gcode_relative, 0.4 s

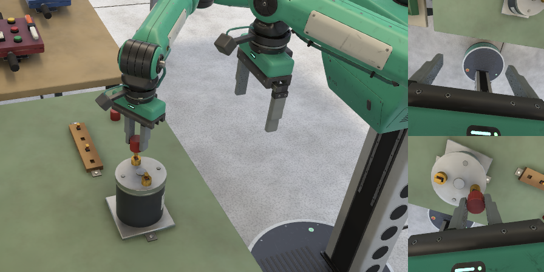R 713 -5 192, 1 -1 -100, 54 -84 2, 29. L 560 206 400, 0 0 -100, 0 -100 0, 110. Camera 1003 871 914, -37 -71 -60, -91 39 10

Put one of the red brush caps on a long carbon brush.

T1 G91 G1 X-0.1 Y2.8 Z-2.9 A-0.2 B0.1 C0.5 S19.2
T2 G91 G1 X0.1 Y-0.5 Z0.0
